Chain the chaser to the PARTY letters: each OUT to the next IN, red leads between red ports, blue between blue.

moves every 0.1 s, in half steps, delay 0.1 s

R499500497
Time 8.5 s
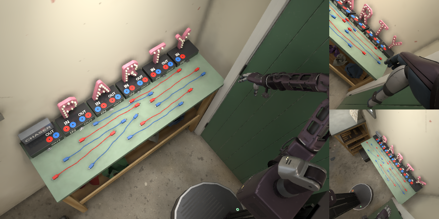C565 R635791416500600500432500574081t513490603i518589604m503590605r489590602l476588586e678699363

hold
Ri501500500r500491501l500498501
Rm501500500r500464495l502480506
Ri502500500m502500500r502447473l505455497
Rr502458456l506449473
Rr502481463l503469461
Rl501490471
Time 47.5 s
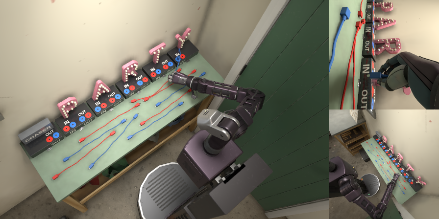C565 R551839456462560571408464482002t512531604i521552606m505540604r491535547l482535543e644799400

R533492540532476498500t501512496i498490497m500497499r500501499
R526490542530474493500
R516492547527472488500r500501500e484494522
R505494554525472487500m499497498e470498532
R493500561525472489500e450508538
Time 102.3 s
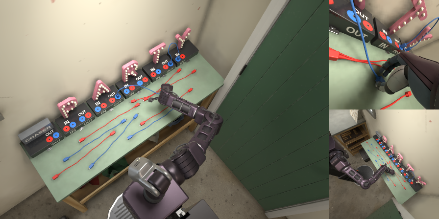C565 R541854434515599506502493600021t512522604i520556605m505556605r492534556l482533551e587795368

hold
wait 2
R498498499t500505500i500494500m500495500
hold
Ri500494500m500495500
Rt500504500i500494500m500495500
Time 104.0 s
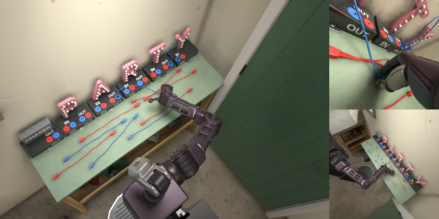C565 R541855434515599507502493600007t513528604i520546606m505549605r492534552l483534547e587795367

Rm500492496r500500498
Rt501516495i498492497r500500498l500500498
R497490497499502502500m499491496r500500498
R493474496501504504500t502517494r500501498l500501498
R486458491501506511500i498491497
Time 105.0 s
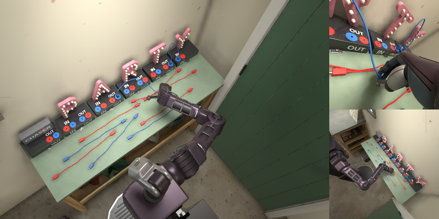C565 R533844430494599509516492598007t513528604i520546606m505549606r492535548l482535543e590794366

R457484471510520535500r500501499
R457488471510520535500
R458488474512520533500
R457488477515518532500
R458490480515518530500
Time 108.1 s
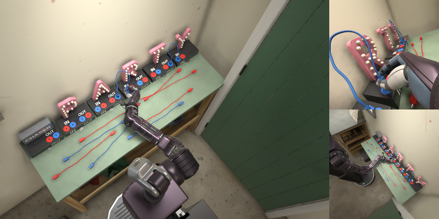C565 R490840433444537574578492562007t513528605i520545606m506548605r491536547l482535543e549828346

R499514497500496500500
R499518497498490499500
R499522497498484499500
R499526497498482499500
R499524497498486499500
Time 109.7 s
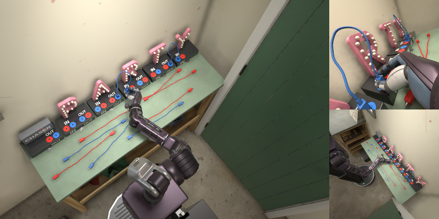C565 R492842430435538566569492572021t514522604i521554606m506556605r492535548l482534544e559828345

R542476450483478480500i499504499m499500500r500499503l501499504
R534478454481474475500i499498500r500500502l500500503
R524484459482472473500r500501503
R517488468482472473500
R515490473483472474500r500500503l500500501e554446541
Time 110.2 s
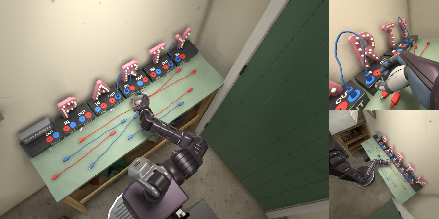C565 R500838419434559546551492585022t513522605i520556605m505556605r492534553l481534548e578819349

R513490475484472472500
R512492477487472470500
R509494480487472468500
R506494481489474469500l501499501
R503494484491474470500
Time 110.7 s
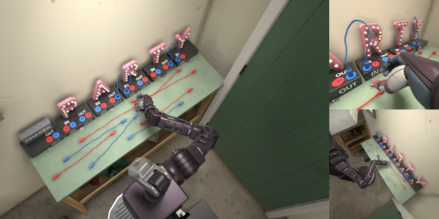C565 R503837413443579524529492596022t513522605i520556605m505556605r492534555l482533549e586807358

R501496485493474470500
R500496487494472468500
R497498489496472467500
R496498492498472468500
R494500494498474468500
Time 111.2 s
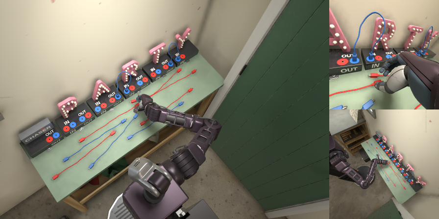C565 R504837410462592509504492600022t513522605i520556605m505556605r492534555l482533550e586800365

R491500495500474468500
R490502499502472467500
R487504500504472468500
R485504501504474470500
R484504503506474470500
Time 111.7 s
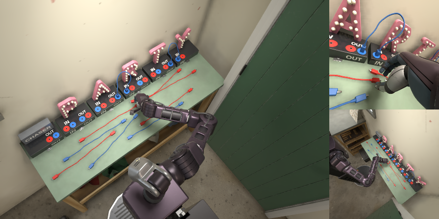C565 R503838409487599505479493598022t513522605i520556605m505556605r492534555l482533550e580799369

R484504505508474469500
R484506505510472470500
R482508505512472470500
R484510505514474471500
R484514503516474471500
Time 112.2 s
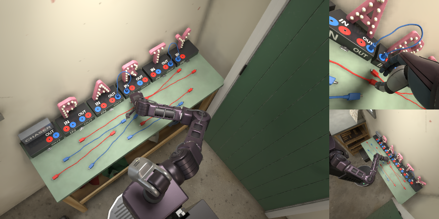C565 R500840411511599513456493590022t513522605i520556605m505556605r492534555l482533550e573799373

R487520502518474472500
R489524501516474476500
R494516500509482484500
R496506499504492493500
R499500497
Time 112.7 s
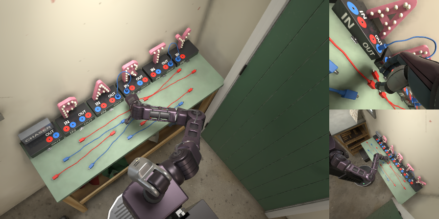C565 R498844413523594526440493580022t513522605i520556605m505556605r492534555l482533550e569800373

hold
hold
hold
R510518508e510494501
R518538514500498500500
R518548514
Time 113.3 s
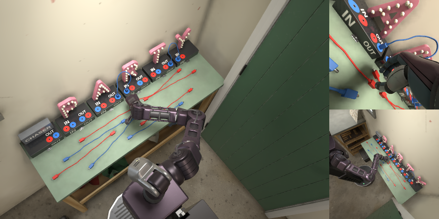C565 R500847414523594526440493580022t513522605i520556605m505556605r492534555l482533550e570800373

R510546509
R503538503
R500528500
R499516497
hold
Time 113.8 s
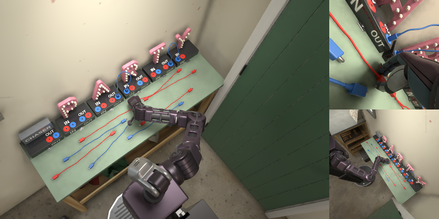C565 R501856416523594526440493579021t513522605i520556605m505555605r492534555l482533550e570803371

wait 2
R499500502t500506500i500496501m500496501
R499500504
Rt501506500i500495500m500495500
Rt500506500i500493500m500494500
Rt500501499i500493499m500498499
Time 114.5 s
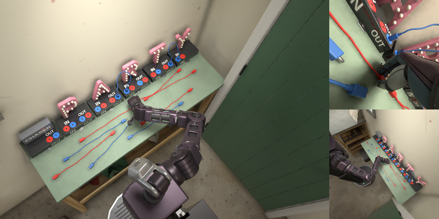C565 R501856416523594526440493579012t513527605i520552606m505552606r492534555l482533550e570803372

Rt500500499i500493499m500499499
Rt500504499i500497499m500497499
R501500498498500499500t501513497i499496499m500494498r500500499l500500499
R501484496497502503500t502520494i499493497m499491496r500500497l500500498
R503466497496508507500t502522492i498490496m499489495
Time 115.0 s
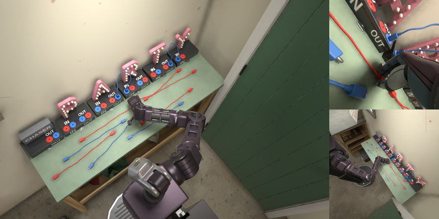C565 R501855416523594525440493580008t513529605i520549606m506550606r492534555l482533549e571802372

R506452500491516514500l501500498
R509454503487524521500r500500498l501501498
R511462506485528527500r500500498
R511472506486528529500r500500498l500500498
R511476506489528528500
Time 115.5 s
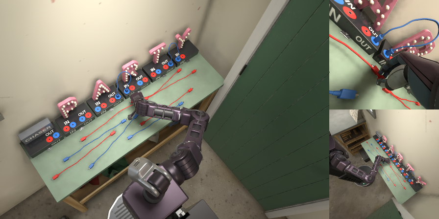C565 R503846416511598514455493589007t513529605i520548606m505550606r492534551l483534546e575799372

R511482504491528528500r500500498l500500498
R512484502493528529500
R514486502494528530500
R511488504494528530500r500501498l500501499
R511490504496528530500e523494489
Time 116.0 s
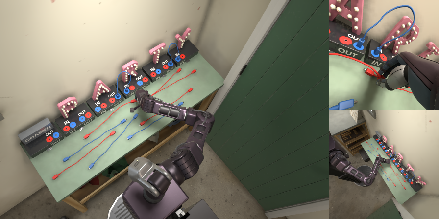C565 R505842417488599507479491597007t513529605i520548606m505550606r492534549l482534544e581798370

R509490503498528531500
R507490504500528532500
R507490504502528532500
R507490504503528530500r499501499l500501499
R505492504505528529500
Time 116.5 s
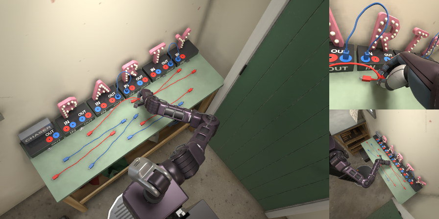C565 R507840419464593511506490599007t513529605i520548606m505550606r492535547l482535543e585799366

R503494505507528530500
R502494507509528530500
R500494506509528530500
R498494506512528529500
R498496508514528528500
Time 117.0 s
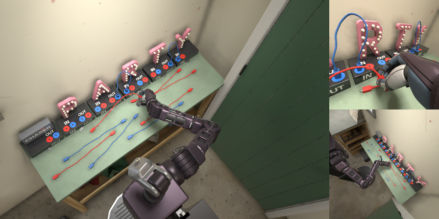C565 R507838421447580527531489594007t513529605i520548606m505550606r491536547l482535542e585806359

R495496509514528528500
R492498510516528528500e474544470
R490498511517528526500
R489500515519528525500
R485502520522528524500
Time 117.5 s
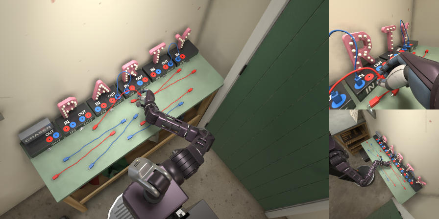C565 R506836425439562550555488583007t513529605i520548606m505550606r491536547l482535542e578817352

R479504525522528524500
R472506535522528522500
R467510544523526520500e413528495
R465510543518522514500e420516505
R469510538513514511500
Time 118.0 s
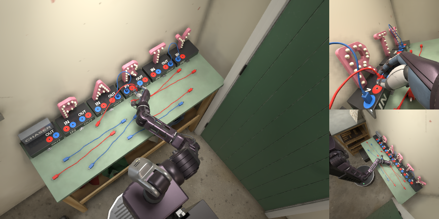C565 R500837434443539573574487565007t513529605i520548606m505550606r491536547l482535542e559826348

R480506521507508504500
hold
R500498500
hold
hold
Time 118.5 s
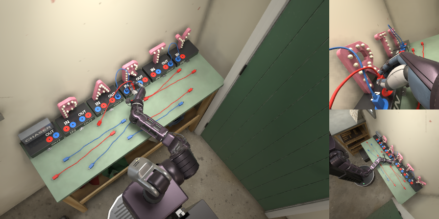C565 R497838439446534577578486561007t512529605i520548605m505550606r491536547l482535542e554826349

hold
R499498497
hold
R499500497499500502500
R497504497499500504500
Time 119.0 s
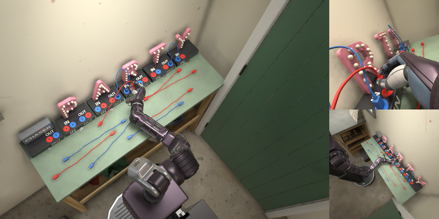C565 R497838439446534577578486561007t513529605i520548605m505550606r491536547l482535542e554826349

R497508497496500507500
R497510497
R499510497
R499512497499500502500
R499514497
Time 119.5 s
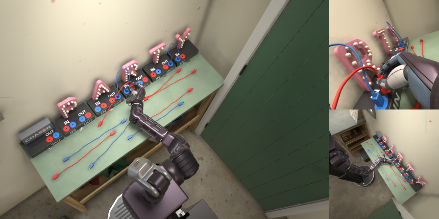C565 R496841438445534576579490561007t513529605i520548605m505550606r491536547l482535542e554827348

R499516497500494500500
R498518499500486500500
R498522499500482500500
R498526499498482499500
R496522499
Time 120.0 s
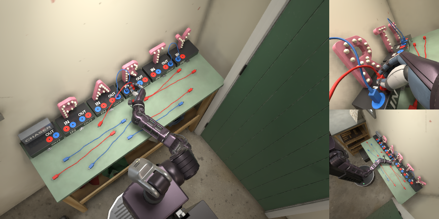C565 R496843438438533572573490567007t513530605i520548606m505551606r491536547l482535542e557826349

R496518499496494499500
hold
hold
R498508499498500499500t500515495i498491497m499490496
R498500499500500500500t500506498i499497499m500496499
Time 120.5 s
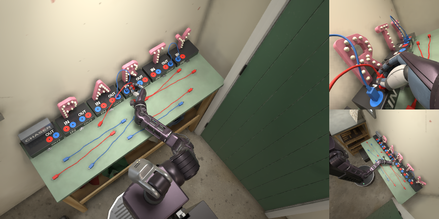C565 R497844438436533569571490570007t514531605i521549606m506551606r491536547l482535542e558826349

R498498499t500499500i500501500m500501500
R499496496t500497500i500503500m500503500
R512490477499496497500t500496500i500505500m500505500
R523482455496490494500t499493499i500507499m500506499r500498502l500499501
R525478437489482488500t499495500i499505500r500499505l501498504
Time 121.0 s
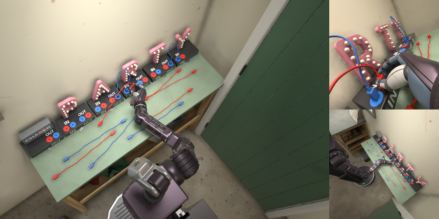C565 R498843436435534568570490571016t514526605i521553606m506555606r491535547l482535542e564826347

R516476432484474484500t499497500i499502500m500501499l500499503
R504480432483468480500m500498500r500500503l501499505
R493484437484466478500r500501503
R487488443485466474500l501499503
R483490448487466475500r500500502e543450537
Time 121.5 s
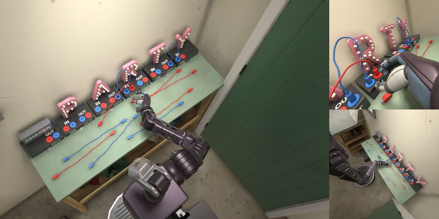C565 R500838419428551547550491586022t513522605i520556606m506556606r491535553l482533548e580818348

R480492451488466473500l500500501
R478492453490466473500r500500501
R475492454490466472500r500500501
R474492458492466472500
R471492461494466473500r500499501
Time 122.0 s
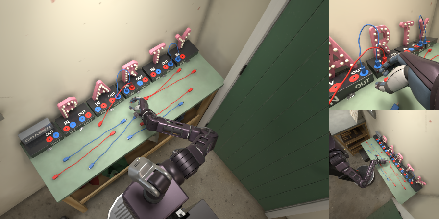C565 R495837407433571522522491597022t513522605i520556606m506556606r491534555l482533550e585808357

R469494465496466473500
R467494466499466472500
R464496467499466472500
R459496470501468471500
R457496471503468472500
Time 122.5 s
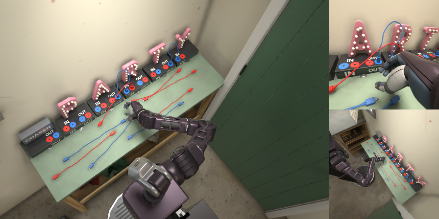C565 R488837398448585503492491599022t513522605i520556606m506556606r491534556l482533550e579805365

R454496474505468472500
R453498476505466472500
R450498479507466473500e446492531
R449498483509466473500
R446498484511468474500
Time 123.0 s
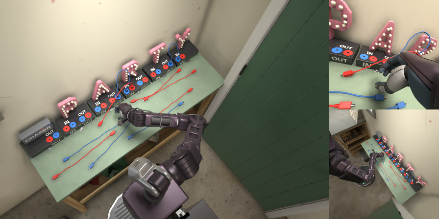C565 R478836392469595496463492593022t513522605i520556606m506556606r491534556l482533550e566804372

R444500484513468475500
R444502484514466477500
R446504484516466478500
R450504486518466478500
R452506486520468479500
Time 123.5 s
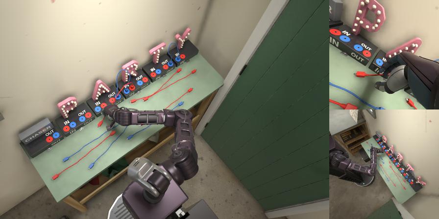C565 R465837389490599502437492577022t513522605i520556606m506556606r491534556l482533550e551803375

R456512488519468481500
R464518488518470483500
R480514491512480489500
R491506495506492496500
R499500497503498499500
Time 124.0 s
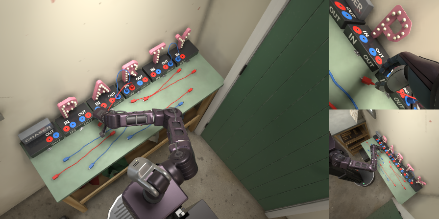C565 R457840388502599514421493560022t513522605i520556606m506556606r491534556l482533550e543803376

hold
hold
R501506503495488503500
R503516505489476507500
R506528508487468508500
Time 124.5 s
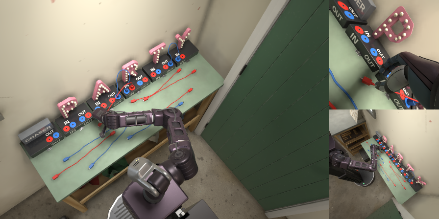C565 R457841388501599513418493556022t513522605i520556606m506556606r491534556l482533550e545802376

R504536508489468509500
R502544507490474505500
R501546504492482504500e508498501
R497540501497490503500
R498530499499496502500
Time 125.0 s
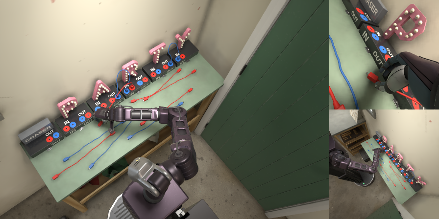C565 R458851390494600504408493538022t513522605i520556606m506556606r491534556l482533550e549801377

R499516497
hold
R499500497
hold
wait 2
R499498496505514497500
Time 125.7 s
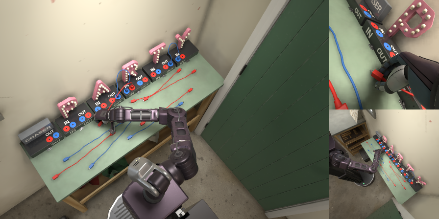C565 R458854390493600503408493537022t513522605i520556606m506556606r491534556l482533550e549802376

R499496496508528494500
R497496495510538495500
R497498495510536495500
R499500496508524496500
hold
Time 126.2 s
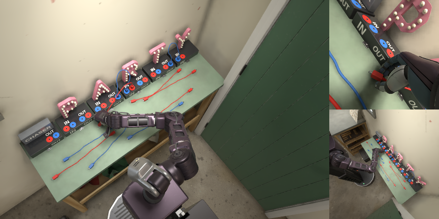C565 R458854389499599511419493558022t513522605i520556606m506556606r491534556l482533550e545807372

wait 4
R499500497
hold
R499500497
hold
hold
Rt500506500i500494500m500494500
hold
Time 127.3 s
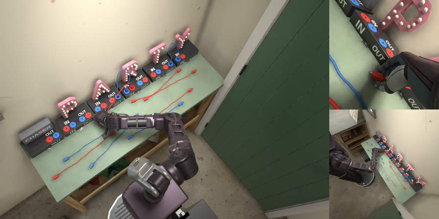C565 R458854389500599512420493559021t513522605i520556606m506556606r491534556l482533550e545808372

Rt500506500i500494500m500494500
Rt500505500i500493500m500494500
Rt500501499i499498499m500494499
Rt500500499m500493499
Rt500508498i499495499m499497499
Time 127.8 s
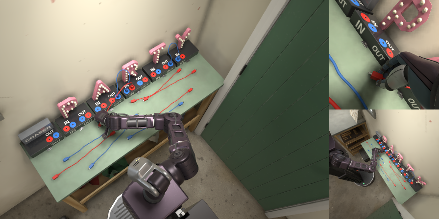C565 R458854389499599512420493559010t513526605i520550606m506547606r491534556l482533550e545808372

Rt501516495i499492498m499496497r500500498l500500499
Rt502523493i498489497m499493496l500500498
Rt502522492i498488496m499491495r500500497l501500498
Rl501501498
Rr500500498l501501498
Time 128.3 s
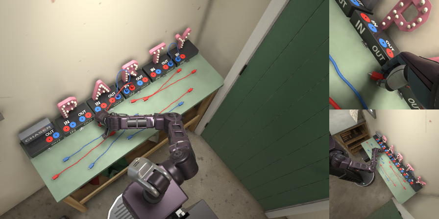C565 R458854389499599512419493559007t512528605i521548606m505547606r491534553l482533548e545808372

Ri497488495m500490495r500500498l500500498
hold
Rt503521492r500500498l500500498
hold
R501490498r500501498l500501498
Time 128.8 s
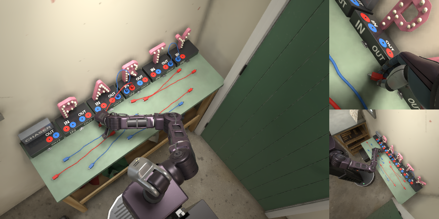C565 R458854389499599512420493559007t511528605i521548606m505547606r492534550l482534545e545808372

R505472497503496499500
R513458500510488495500
R522454503518480491500r500501498l500501499
R532460504523474489500
R534468505525470487500
